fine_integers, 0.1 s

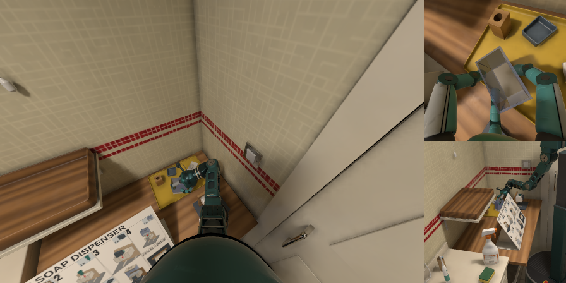R 493 181 75, 1 63 -78, 50 -68 -54, 48, tips 0 -28 149, 39 22 153, -22 13 148. Base. Camera 111 -1 818, 70 -1 -71, -2 -100 0
49258,18117,7525,-23939,-6340,-2332,4849,0,-2759,14877,3877,2238,15266,-2189,1264,14817,0,0,0

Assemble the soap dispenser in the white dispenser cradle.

49260,18125,7770,-23931,-6341,-2331,3348,0,-686,13894,-654,-374,12885,409,-235,13210,1,1,-2
